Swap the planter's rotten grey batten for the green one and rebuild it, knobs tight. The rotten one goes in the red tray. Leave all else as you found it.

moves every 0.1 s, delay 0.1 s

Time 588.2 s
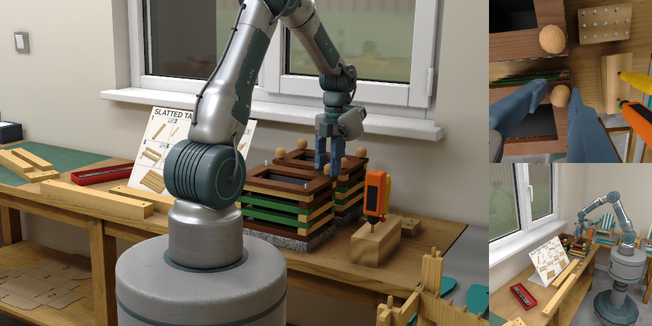C515 R557619653500600499556499417030e509501591

hold
hold
R497499499500513500500
R495499497500536500500
R492499497500553500500
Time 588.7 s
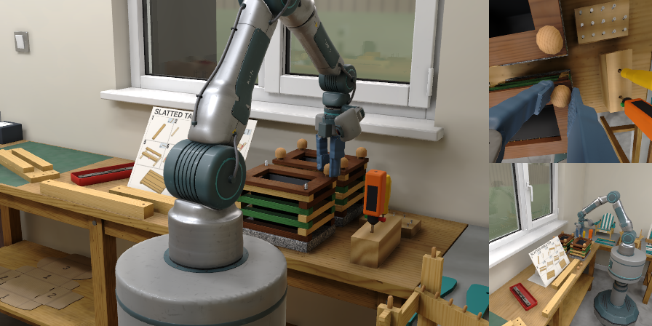C515 R556619652500600500538500407030e509500590

R491499499500560500500
R491499500500560500500
R492499502500560500500
R493499504500560500500
R493499505500561500500
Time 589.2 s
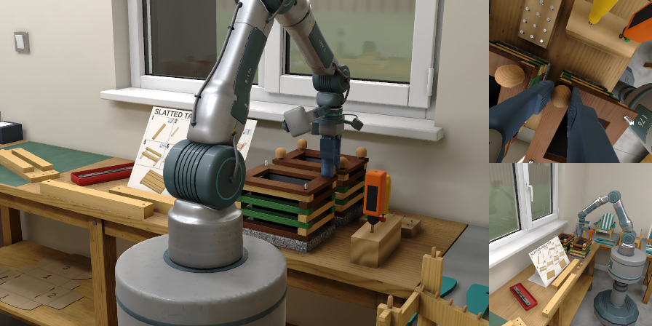C515 R552619653501600500438500421030e507500590

R495499506500561500500
R496498507500560500500
R498498507501560500500
R500498508501560500500
R502498507501561500500
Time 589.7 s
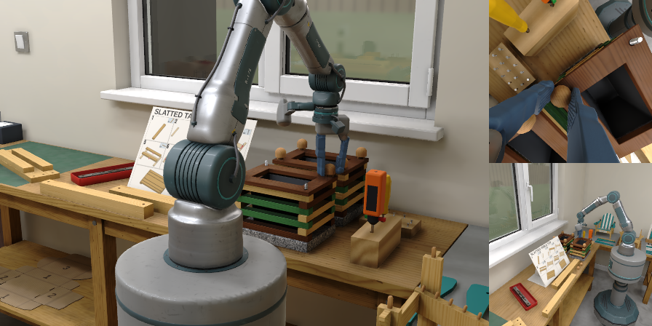C515 R551619656500600499401500516030e507500592

R503498507501561500500
R505498506500561499500
R506498505500561499500
R508498503500561499500
R508498502500562499500
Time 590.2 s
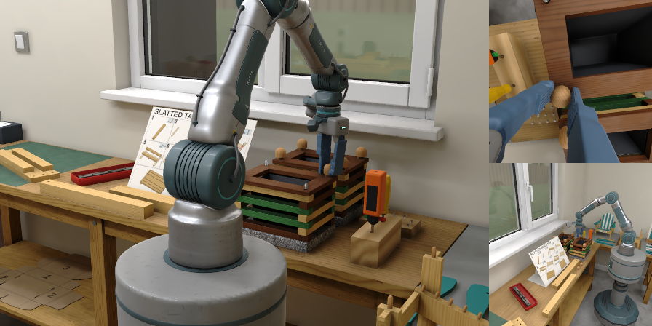C515 R553620659499600500475500597030e508502594

R509498500500562499500
R508498498500562499500
R507498495499562499500
R505498494499561499500
R505498493499561499500
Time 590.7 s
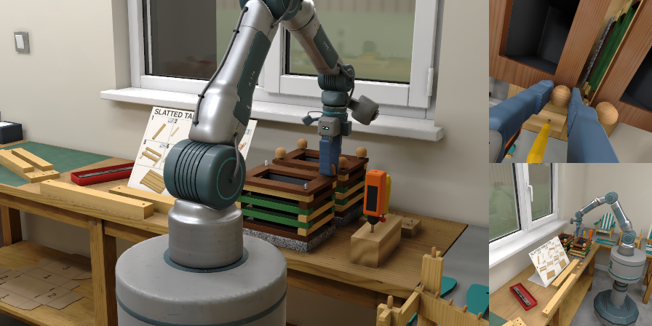C515 R557619658500600501573500569031e510503594

R504498492499562499500
R501498491499562500500
R500498492499561500500
R499497493500549500500
R498497495500527500500
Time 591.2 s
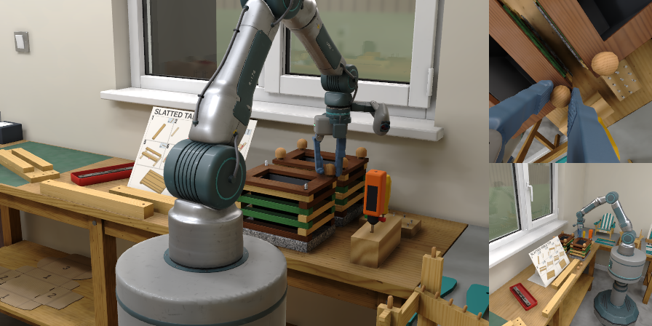C515 R558619655500600500598500480031e510502592

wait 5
R499497500
hold
hold
R499497500500500500510
R499497500500500500508
hold
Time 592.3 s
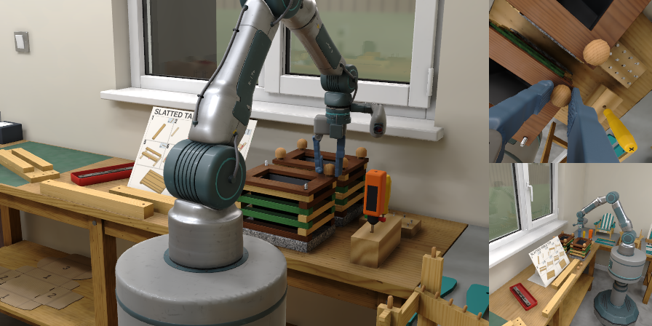C515 R558619655500600500597500477031e510502592

hold
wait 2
R499497499
R500494499
R500484499
R500472499
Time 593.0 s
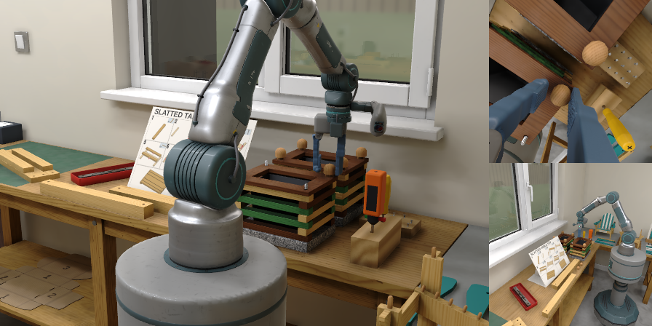C515 R558618655500600500597500477039e509501591

R493465501500495500500
R481465503500486500500
R465474506500475500503
R451486508500465500503
R443496510500459501500
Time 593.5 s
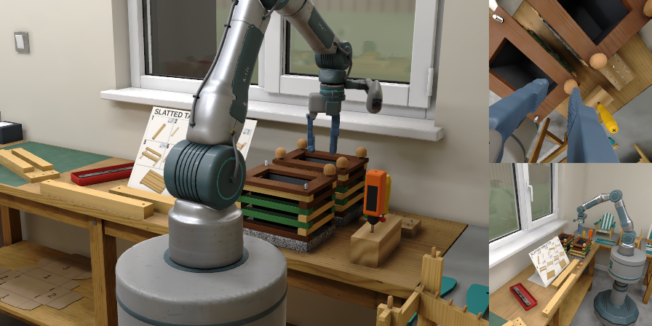C515 R546603657500600500600500509041e500496586

R440499510500456501500
R440498510500456501500
R440498510500456500500
R440498511501456501500
R440499511501456501503
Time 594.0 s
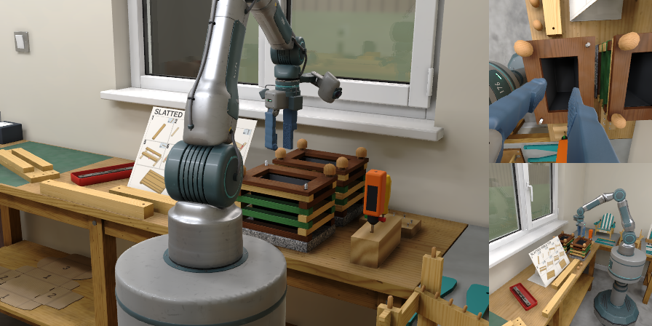C515 R519603663501600499570500571042e489493585

R441499510500456501500
R441499510500456501500
R441501510500457502500
R441504511500457502500
R445514510500460501500
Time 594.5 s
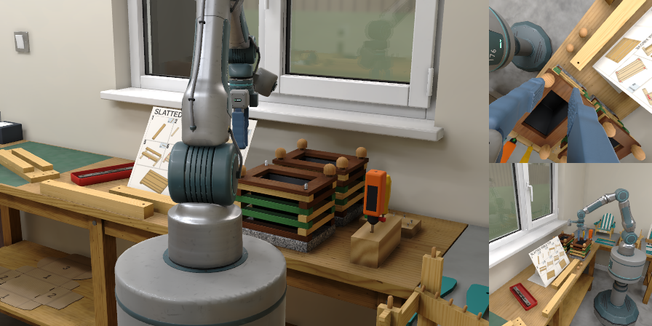C515 R489603669501600499500501600045e480493587

R451527509501464501500
R459539507501469501500
R466546505500474502500
R469550505500477502500
R470551505500478501500
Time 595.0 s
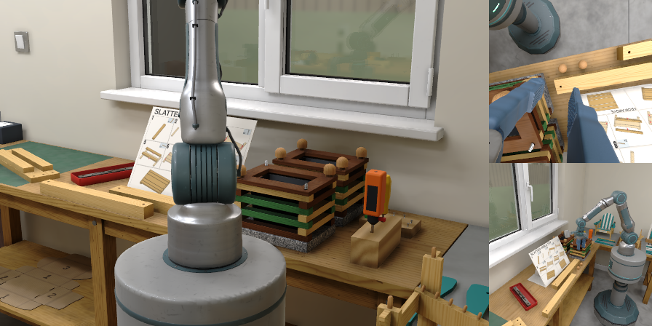C515 R467620674501600499445501584045e472500600

R470551505501477501500
R470550505501477501500
R475546504501481501500
R483539502500488501500
R492526500501494501500
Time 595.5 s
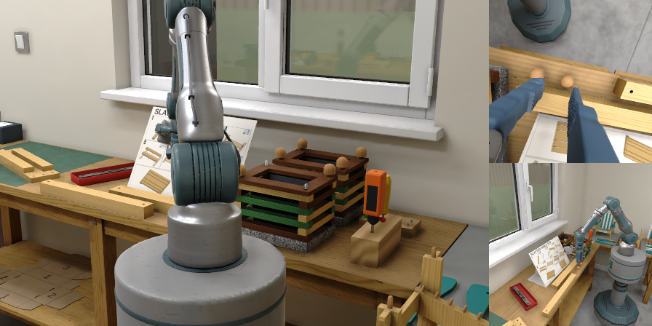C515 R452648677501600499418501557045e464512615

R498511500
R500501499
R500498499500500500500
hold
hold
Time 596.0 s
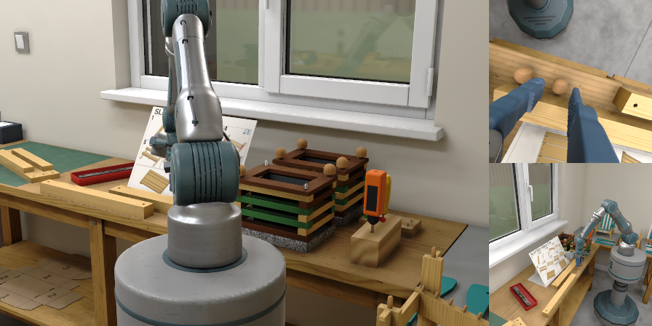C515 R451651677500600500416500555045e463513617

R502511498
R503522497
R504526496
R504519497
R503509497
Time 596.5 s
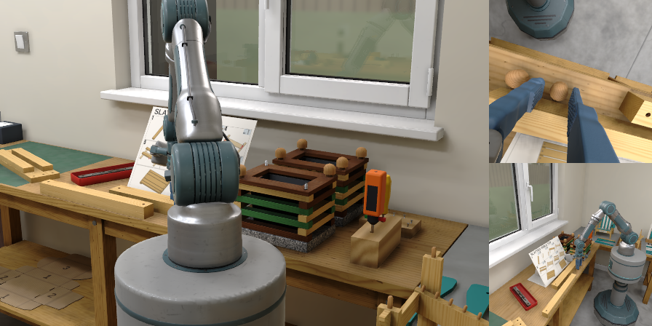C515 R452659676500600500416500555045e463518622

hold
hold
hold
hold
R501500499
R502500499
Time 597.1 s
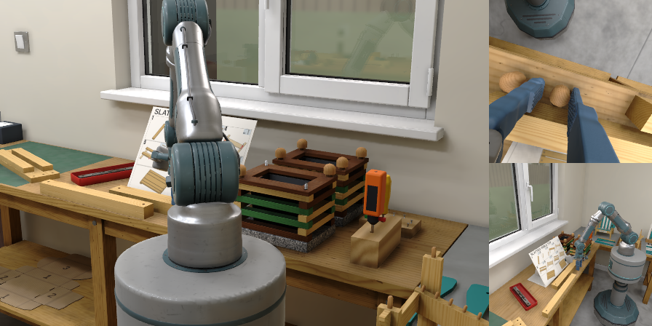C515 R453661676500600500416500555045e463518622

hold
hold
hold
R501499499500500500473
hold
hold
